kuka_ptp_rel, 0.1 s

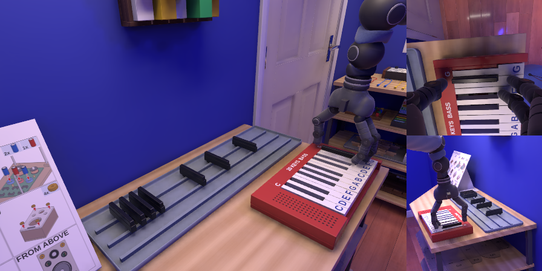R joints 121 57 -126 118 -73 7 -27, 668 -385 68, 6 0 -100, -99 8 -6, 105, tips 0 -63 177, 15 71 178, -15 59 178. Torso joints 576. Base. Camera 442 356 438, 66 -61 -43, -69 -72 -3

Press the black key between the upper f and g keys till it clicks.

PTP_REL {A1 0.62, A2 0.06, A3 0.42, A4 0.05, A5 -0.71, A6 0.68, A7 0.00}
GRIP(103.6)
SET_index({index_x 0.0, index_y -3.9, index_z -0.1})
